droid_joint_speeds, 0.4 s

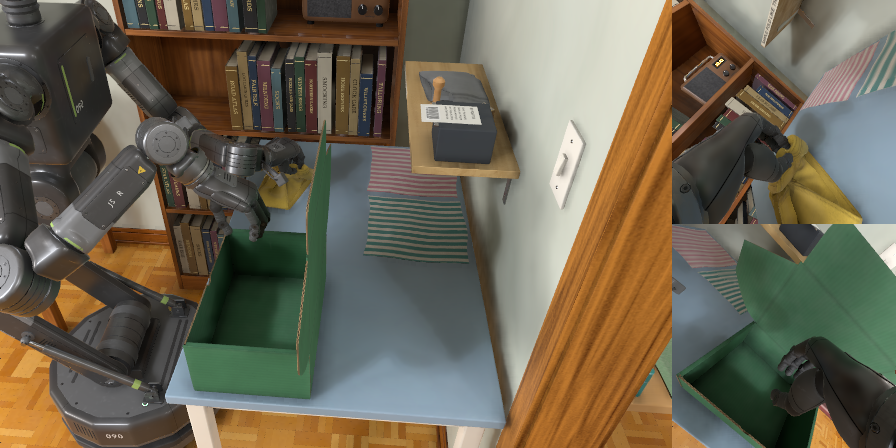R joints 34 58 -16 123 55 -90 30, 440 -310 1002, 0 0 -100, 99 11 0, 30, tips 15 24 124, 21 69 125, 4 70 125, -12 70 122, -28 72 109. L joints 32 2 -49 84 -44 -109 74, 508 142 841, 19 47 -86, -60 -64 -48, 0, tips 17 -43 122, 21 -58 125, 4 -56 125, -13 -52 122, -28 -54 109. Torso joints 310. Base. Camera 605 -1078 1623, 1 78 -62, 100 0 1

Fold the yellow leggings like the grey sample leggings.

[0.00, 0.00, 0.00, 0.00, 0.00, 0.00, 0.00, 0.69, 0.000, 0.000, 0.000, 0.000, 0.000, 0.000, 0.000, 0.000, 0.000, 0.000, 0.000, 0.000, 0.000, 0.000, 0.000, -0.01, -0.12, -0.08, -0.28, -0.12, 0.02, 0.18, 1.00, 0.000, 0.000, 0.000, 0.000, 0.000, 0.000, 0.000, 0.000, 0.000, 0.000, 0.000, 0.000, 0.000, 0.000, 0.000, 0.000, 0.000, 0.000, 0.000]
